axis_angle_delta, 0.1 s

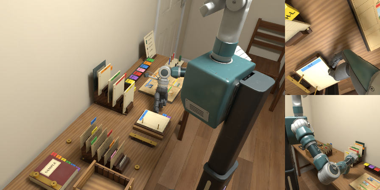R 375 -112 45, -54 70 -47, 28 -37 -88, 9, tips 15 35 123, 24 60 125, 6 60 125, -10 43 56, -22 41 51. Base. Camera -276 758 955, 53 -60 -60, -70 -71 9

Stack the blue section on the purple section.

position: 3.6 -1.1 0.9; rotation: 0.54 -0.79 0.28 10.2; gripper: 1.0; thumb: 0.0 -0.1 0.0; index: 0.0 0.1 0.1; middle: 0.0 0.0 0.0; ring: 0.0 0.0 0.1; little: 0.0 0.0 0.0
